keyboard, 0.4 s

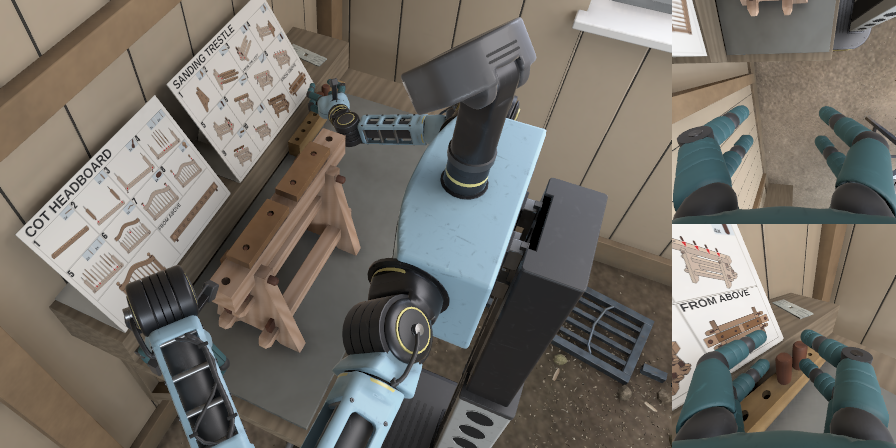R -41 1061 1274, -33 20 92, 94 0 33, 35, tips 19 -26 131, 19 25 131, -19 25 131, -19 -25 131. L -223 806 345, -9 99 5, 89 10 -45, 72, tips 19 44 131, 19 -44 131, -19 -44 131, -19 44 131. Base. Camera 1201, 0 80 60, 100 0 0

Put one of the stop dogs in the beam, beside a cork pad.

R> a4 f11 w11
